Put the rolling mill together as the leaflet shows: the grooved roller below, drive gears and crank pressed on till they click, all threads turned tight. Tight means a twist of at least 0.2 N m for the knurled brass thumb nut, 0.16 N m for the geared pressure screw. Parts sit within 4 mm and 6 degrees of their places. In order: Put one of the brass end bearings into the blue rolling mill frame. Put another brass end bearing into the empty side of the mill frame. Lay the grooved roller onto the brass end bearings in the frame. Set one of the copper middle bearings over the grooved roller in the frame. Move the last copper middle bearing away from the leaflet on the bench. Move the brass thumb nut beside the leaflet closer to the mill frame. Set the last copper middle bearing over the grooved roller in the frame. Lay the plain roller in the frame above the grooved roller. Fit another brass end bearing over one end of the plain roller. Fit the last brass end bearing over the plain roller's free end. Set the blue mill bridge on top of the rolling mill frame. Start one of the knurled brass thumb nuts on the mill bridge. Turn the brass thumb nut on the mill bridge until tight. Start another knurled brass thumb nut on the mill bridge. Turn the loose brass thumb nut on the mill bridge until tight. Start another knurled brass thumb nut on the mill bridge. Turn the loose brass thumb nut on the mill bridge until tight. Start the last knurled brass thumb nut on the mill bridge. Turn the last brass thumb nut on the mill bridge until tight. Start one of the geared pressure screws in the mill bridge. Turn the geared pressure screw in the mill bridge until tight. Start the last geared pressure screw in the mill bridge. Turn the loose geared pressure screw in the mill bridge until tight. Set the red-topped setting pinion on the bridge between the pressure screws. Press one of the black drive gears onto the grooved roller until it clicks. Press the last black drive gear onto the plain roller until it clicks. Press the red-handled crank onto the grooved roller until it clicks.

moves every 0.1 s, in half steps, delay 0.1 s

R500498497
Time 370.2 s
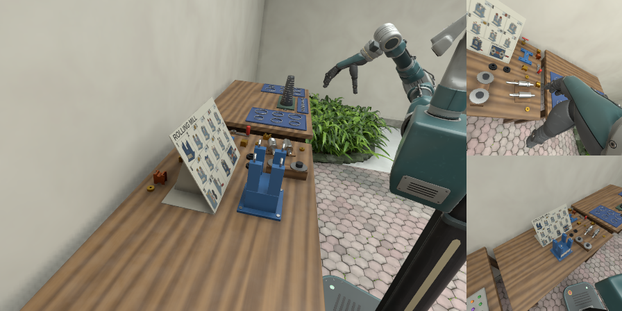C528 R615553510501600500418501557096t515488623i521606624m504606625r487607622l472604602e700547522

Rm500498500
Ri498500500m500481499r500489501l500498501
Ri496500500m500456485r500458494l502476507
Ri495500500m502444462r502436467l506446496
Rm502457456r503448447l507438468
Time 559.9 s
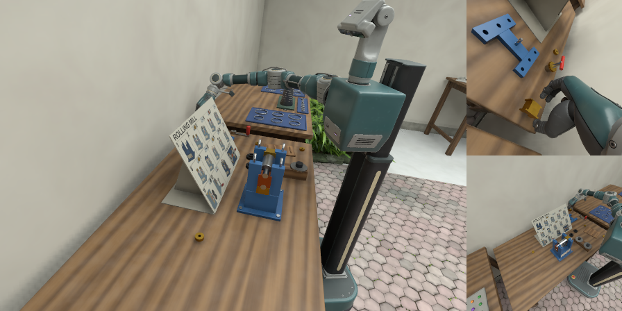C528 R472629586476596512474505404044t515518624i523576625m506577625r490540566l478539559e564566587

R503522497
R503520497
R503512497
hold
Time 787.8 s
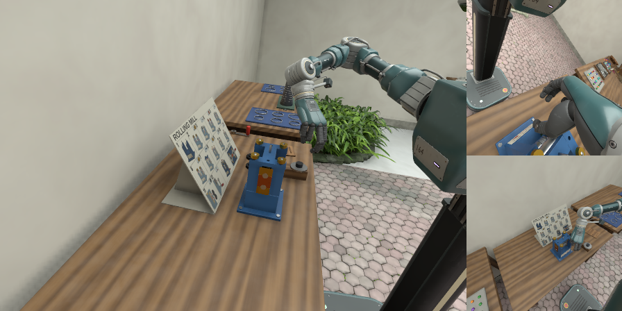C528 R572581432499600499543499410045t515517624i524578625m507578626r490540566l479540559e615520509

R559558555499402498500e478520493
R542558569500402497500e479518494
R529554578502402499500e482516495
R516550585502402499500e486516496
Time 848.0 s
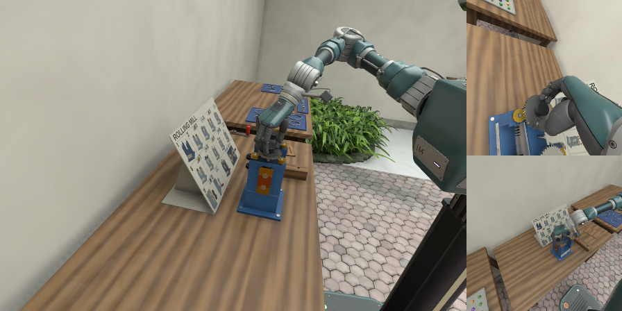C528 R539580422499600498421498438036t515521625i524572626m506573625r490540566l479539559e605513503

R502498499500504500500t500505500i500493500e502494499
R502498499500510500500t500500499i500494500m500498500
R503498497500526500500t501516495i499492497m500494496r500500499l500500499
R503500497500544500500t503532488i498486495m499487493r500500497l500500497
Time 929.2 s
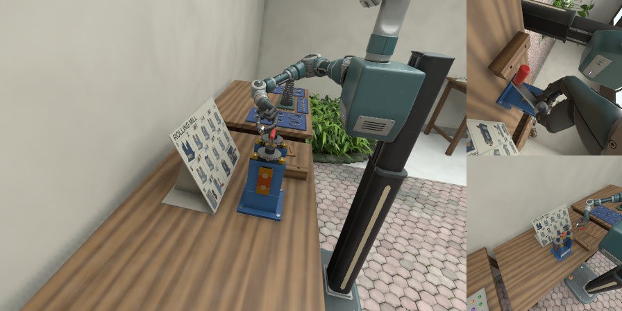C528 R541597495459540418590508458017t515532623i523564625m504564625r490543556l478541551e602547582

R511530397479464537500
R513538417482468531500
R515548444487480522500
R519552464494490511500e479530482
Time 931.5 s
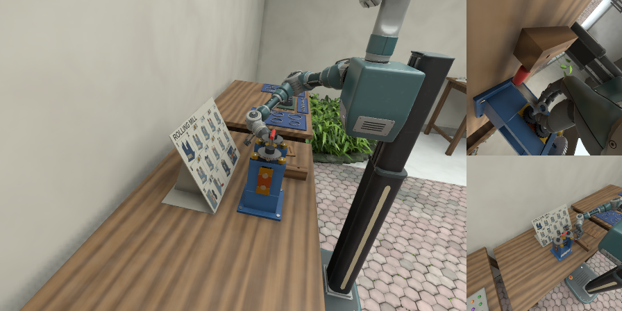C528 R547615469479507402592534483018t514531624i523564625m506564625r490543556l478541551e586566572

R499500490
R501498492t503533486i498481493m499484492
R499498490
R499498490
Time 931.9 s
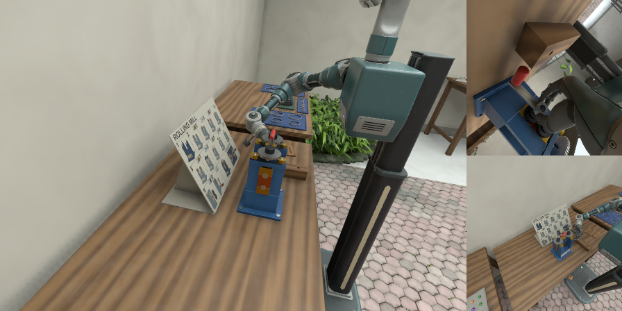C528 R546615467479507402592534483018t514531624i524564625m507564625r490543556l478541551e584567571

R501500492
R501500492
R501498492
R501498492t506533486m499483492
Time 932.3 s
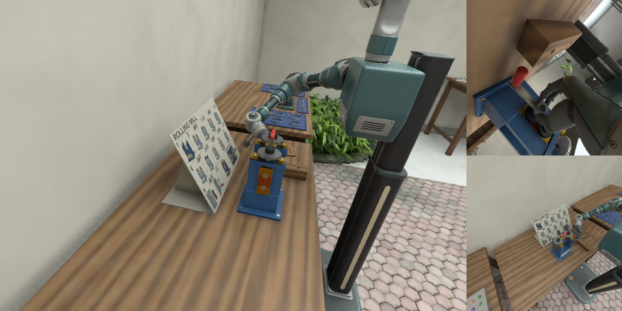C528 R546615466479507402592534483017t513531624i525563625m506564625r490543556l478541551e584567570

hold
hold
R501498502
R504498510
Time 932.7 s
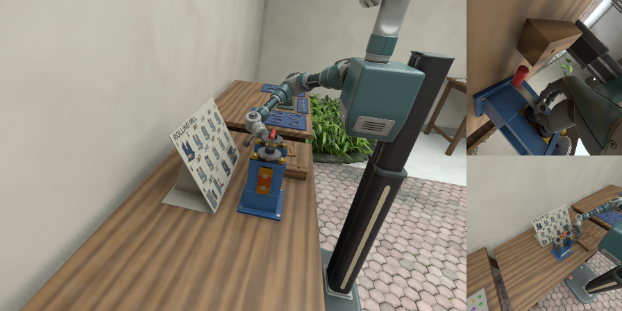C528 R546615466479507402592534483017t514531624i525563625m506564625r490543556l478541551e584567570

R507498518
R509498519i496481492m500483491
R505498512
hold
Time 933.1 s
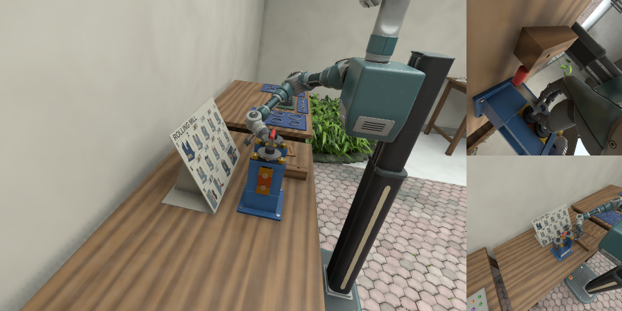C528 R547615469479507402592534483017t514531624i525563625m506564625r490543556l478541551e586566572

R500500497
hold
R502500499499500498500
R503498497495504494500
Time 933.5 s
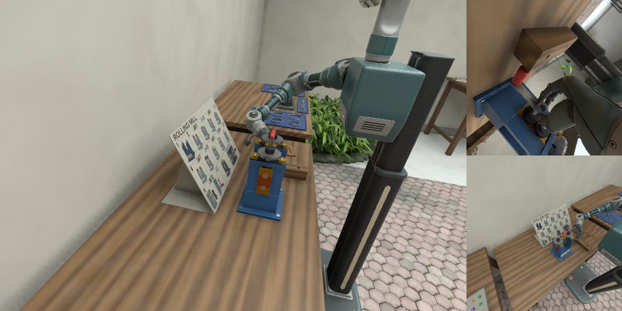C528 R547615469479507402592534483017t514531624i525563625m506564625r490543556l478541551e586566572

R502498493491506489500
R501498486492506491500
R498500483
R498500486
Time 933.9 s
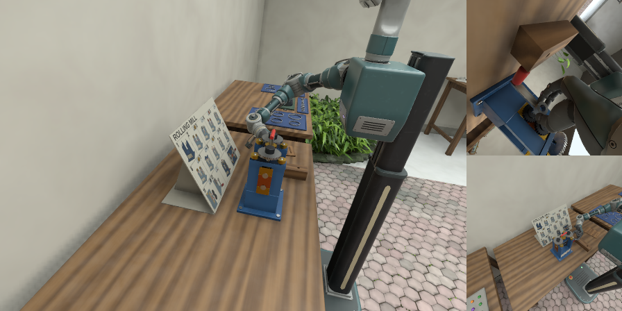C528 R547614468476503403593528478017t514531624i525563625m506564625r490543556l478541551e587568571

R499500490
R501500492500500500500
R501498492t506533486
R499500490
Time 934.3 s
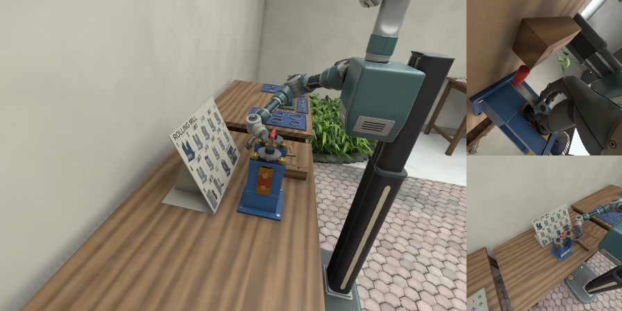C528 R546614466476503403594528478017t514531624i525563625m506564625r490543556l478541551e586569570

R499498490
R501500492
R499500490
hold
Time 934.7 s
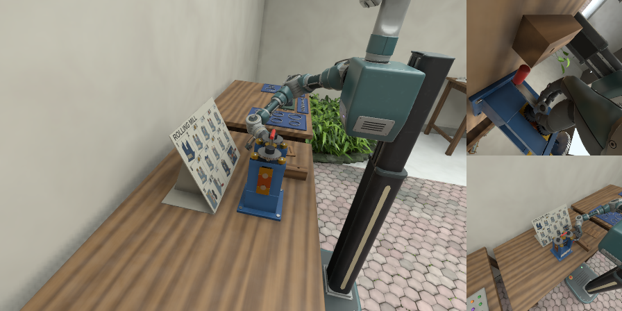C528 R547614465477503403594528478017t515531624i525563625m506564625r490543556l478541551e585570570

hold
hold
hold
R498500494
R498500489
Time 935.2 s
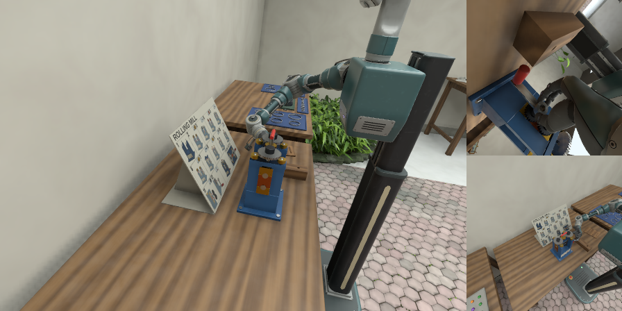C528 R546614464477503403594528478017t515531624i525564625m506564625r490543556l478541551e585570570

R497500484
R497500484
R497500484
R497500484
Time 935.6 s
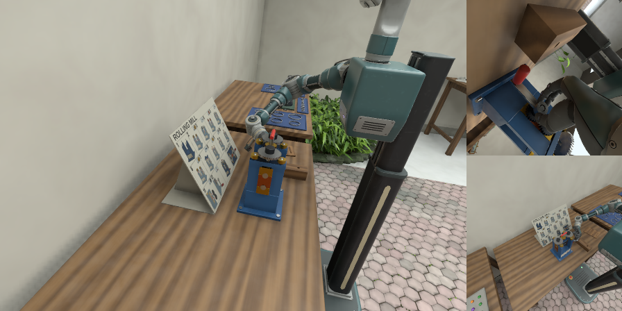C528 R546614462477503403594528478017t515531624i525564625m506564625r490543556l478541551e583571569

R495500483
R496500480
R495500476
R492500473e484500490
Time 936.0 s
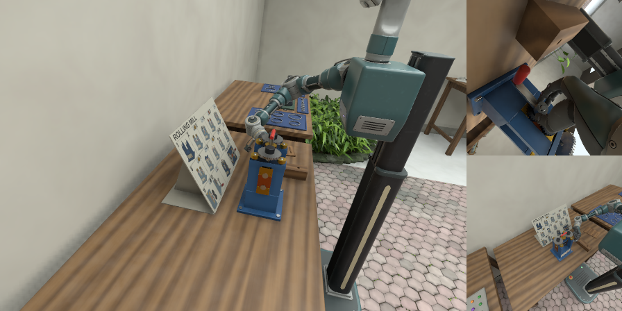C528 R546614461477503403594528479018t515531624i524563624m506564624r490543556l478541551e582571568

R492500473t504535484i497485495m499484494
hold
R495500483
R499498493
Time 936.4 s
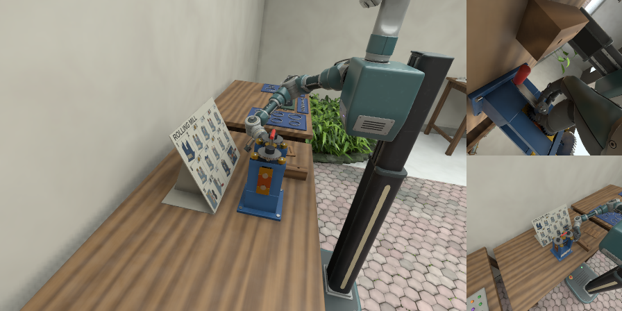C528 R545615461477503403594527479017t514531624i524563624m505564624r490543556l478541551e581570567

R502498499
R504498505
R504498505
hold
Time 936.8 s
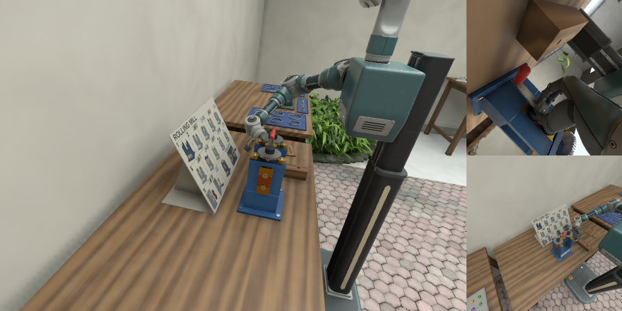C528 R545614461477504403594528479017t514532624i524564625m505564625r490543556l478541551e582570568

hold
hold
R503500503t503526490i497487496m501487494
Rt501509498i499495499m500496499
Rt500499500i500501500m500501500
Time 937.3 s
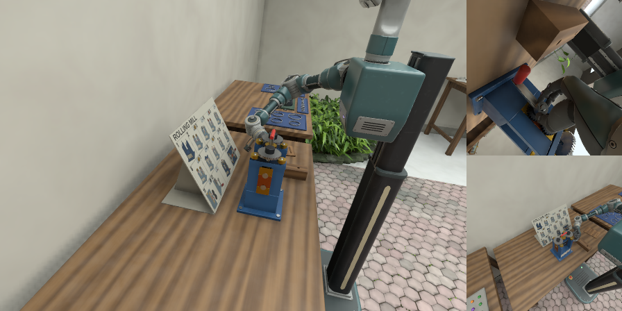C528 R545614462477503403594528478017t515532624i524564625m505564625r490543556l478541551e582570568

R503500503t500499500i500501500
R501500504t500499500i500502500m500502500
R502500506t500499500i500502500m500502500
R504500507t500494500i500505500m500506500r500499501l500499501
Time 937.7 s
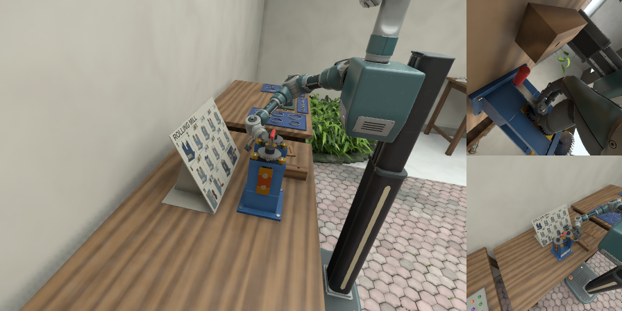C528 R546614463476503403594528478022t514529624i525567625m505566626r490543556l478541551e583570569

R506500513t500488500i500511500m501512499r500499502l501498503
R508498522t500486500i499512500m501512499r500498506l501498505
R509498532i499508500m501508500r500499504
R513490545t501495500r500497504
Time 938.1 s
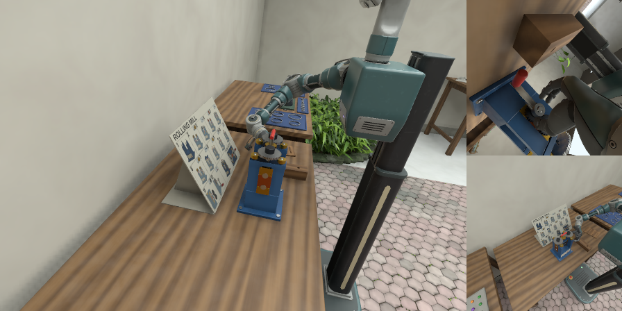C528 R546614466476503403594528478042t514519624i525577625m505577625r490542558l479539554e585569570

R513480558m501500500r500498503l500500502
R516462561r500499503
R516452555r500500502l500500502
R513454542r500500502
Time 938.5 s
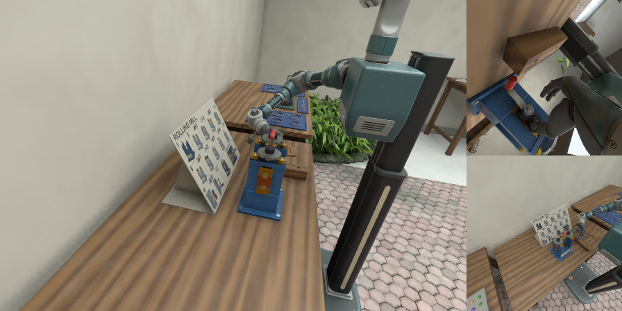C528 R549611477476503403593528478050t515514624i524580625m506579625r490539563l478539557e593564576

R508464530r500500502l501500502
R505480514r500501501
Rr500501501
hold
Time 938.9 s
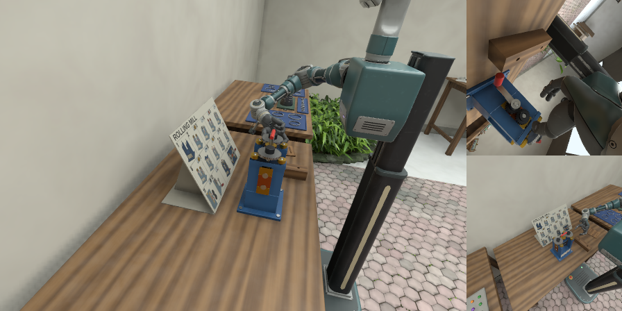C528 R551603484476503403593528478050t515514624i524580625m507579625r490539565l479539559e598559579

R500500497
hold
hold
hold
